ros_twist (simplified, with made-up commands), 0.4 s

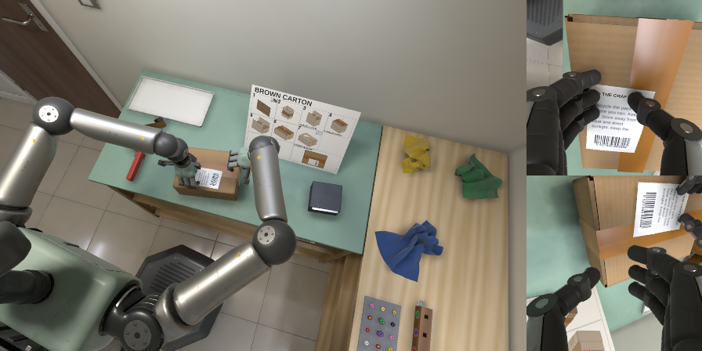R 606 -183 177, -6 45 -89, -29 85 45, 30, tips 0 -25 145, 23 23 146, 0 23 147, -23 23 146. L 509 -25 123, -1 -2 -100, 96 29 -1, 29, tips 0 24 145, 23 -23 147, 0 -23 147, -23 -23 147. Base. Camera 256 -444 1224, 31 15 -94, 42 -91 0

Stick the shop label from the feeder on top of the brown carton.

right_twist: {linear: {x: 0.054, y: 0.014, z: -0.153}, angular: {x: 0.06, y: 0.20, z: 0.03}}
right_gripper: {position: 0.030}
right_thumb: {thumb_x: 0.000, thumb_y: 0.000, thumb_z: 0.000}
right_index: {index_x: 0.000, index_y: 0.000, index_z: 0.000}
right_middle: {middle_x: 0.000, middle_y: 0.000, middle_z: 0.000}
right_ring: {ring_x: 0.000, ring_y: 0.000, ring_z: 0.000}
left_twist: {linear: {x: 0.000, y: 0.000, z: 0.000}, angular: {x: 0.00, y: 0.00, z: 0.00}}
left_gripper: {position: 0.035}
left_thumb: {thumb_x: 0.000, thumb_y: 0.003, thumb_z: 0.001}
left_index: {index_x: 0.000, index_y: 0.000, index_z: 0.000}
left_middle: {middle_x: 0.000, middle_y: 0.000, middle_z: 0.000}
left_ring: {ring_x: 0.000, ring_y: 0.000, ring_z: 0.000}
cmd_vel: {linear: {x: 0.000, y: 0.000}, angular: {z: 0.000}}
